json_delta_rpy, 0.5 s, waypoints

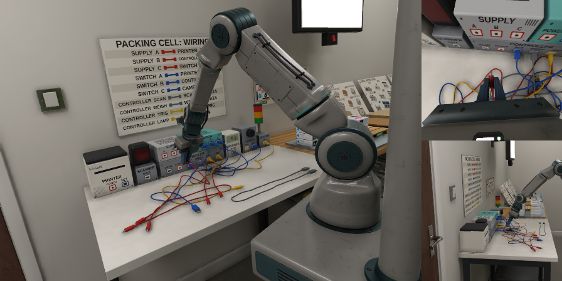R 670 9 91, 46 0 -89, -2 -100 -1, 11. Base. Camera -139 569 415, 73 -64 -25, -68 -73 -10

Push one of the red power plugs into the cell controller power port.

{"arm": {"position": {"x": 56.2, "y": -28.3, "z": -56.3}, "rotation": {"roll": -0.5, "pitch": -0.3, "yaw": -10.8}, "grip": 0.00}}
